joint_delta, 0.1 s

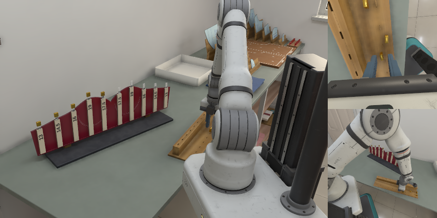R joints 109 45 109 0 26 -153, -100 -480 39, 0 0 -100, -70 72 0, 24. Torso joints 532. Base. Camera 461 682 768, -25 -85 -46, -97 26 4

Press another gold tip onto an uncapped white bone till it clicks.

R500513498500488500500 B500500500
